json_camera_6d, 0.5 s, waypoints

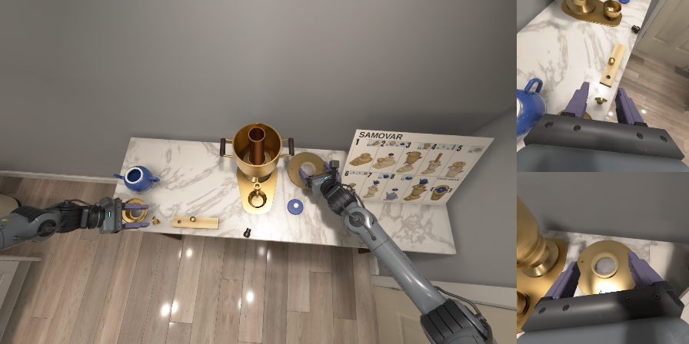R 206 -10 898, -21 -48 85, 96 -26 10, 88. L -380 147 800, 70 11 71, 20 92 -35, 49. Base. Head 5 69. Camera 917, 0 -36 -93
{"right": {"position": [0.206, -0.010, 0.898], "rotation": [-0.174, -0.840, -0.514, 0.961, -0.258, 0.096], "gripper": 0.088}, "left": {"position": [-0.380, 0.147, 0.800], "rotation": [0.685, -0.385, -0.618, 0.202, 0.916, -0.348], "gripper": 0.049}, "base": [0.000, 0.000, 0.000], "head": [0.080, 1.202]}

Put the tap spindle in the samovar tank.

{"right": {"position": [0.206, -0.010, 0.898], "rotation": [-0.174, -0.840, -0.514, 0.961, -0.258, 0.096], "gripper": 0.088}, "left": {"position": [-0.397, 0.160, 0.817], "rotation": [0.696, -0.364, -0.618, 0.165, 0.920, -0.356], "gripper": 0.049}, "base": [0.000, 0.000, 0.000], "head": [0.078, 1.202]}
